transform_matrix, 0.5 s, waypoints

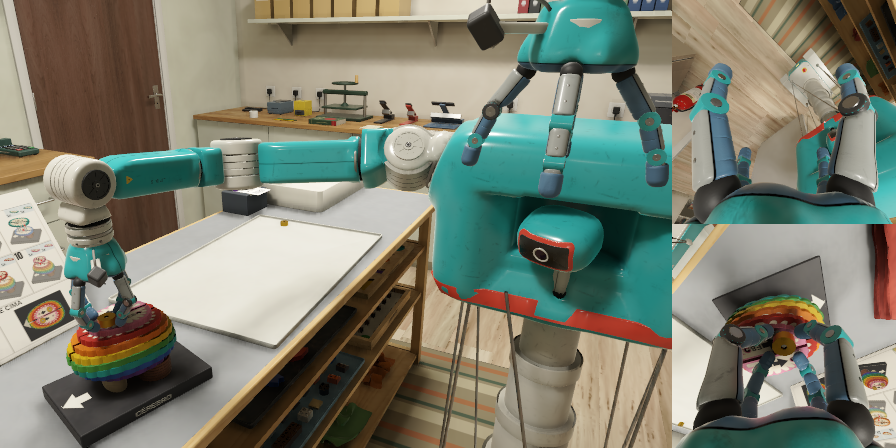R 448 -607 160, -1 0 -100, 17 -99 0, 35, tips 0 -24 123, 24 0 123, 0 24 123, -24 0 123. L 418 -18 457, 0 0 -100, 0 -100 0, 126, tips 0 73 123, 73 0 123, 0 -73 123, -73 0 123. Base. Camera 865 -6 550, -84 -42 -35, -45 89 1
right matrix: 0.986 0.166 -0.010 0.448 0.166 -0.986 -0.002 -0.607 -0.010 0.000 -1.000 0.160; gripper: 0.035; thumb: 0.000 -0.024 0.123; index: 0.024 0.000 0.123; middle: 0.000 0.024 0.123; ring: -0.024 0.000 0.123
left matrix: 1.000 -0.001 0.000 0.418 -0.001 -1.000 -0.003 -0.018 0.000 0.003 -1.000 0.457; gripper: 0.126; thumb: 0.000 0.073 0.123; index: 0.073 0.000 0.123; middle: 0.000 -0.073 0.123; ring: -0.073 0.000 0.123
base: 0.000 0.000 0.000

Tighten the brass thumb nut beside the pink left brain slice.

right matrix: 0.427 0.904 -0.005 0.449 0.904 -0.427 -0.001 -0.607 -0.003 -0.005 -1.000 0.159; gripper: 0.022; thumb: 0.000 -0.018 0.123; index: 0.017 0.000 0.123; middle: 0.000 0.017 0.122; ring: -0.017 0.000 0.123
